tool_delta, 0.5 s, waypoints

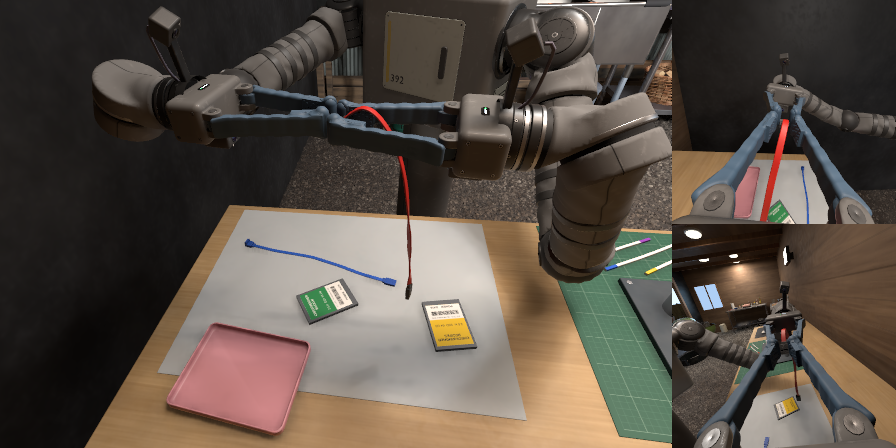R -23 173 386, 96 0 -27, -27 0 -96, 13. L 3 178 379, -96 0 27, 27 0 96, 21. Camera 573, -3 65 76, 100 4 0

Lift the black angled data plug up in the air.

R500500500500500500517 L500500500500500500479
